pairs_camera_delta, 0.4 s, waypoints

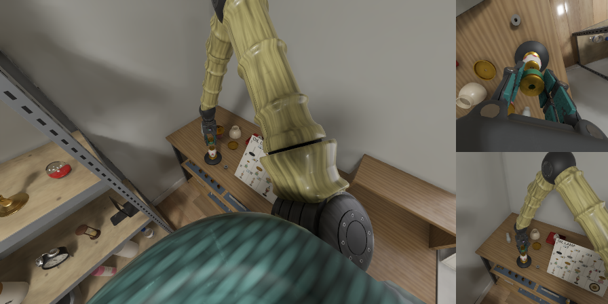R -109 -72 973, -1 64 76, -99 12 -11, 37. Base. Head -39 50. Camera 877, 0 -65 -76

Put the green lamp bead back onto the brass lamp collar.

position x=+0 y=+23 z=+27 rotation rx=+0.0 ry=+0.1 rz=-0.3 grip=-5 | base forward=+0 left=+0 turn_left=+0.0 | head pan=+0.1 tilt=-0.1
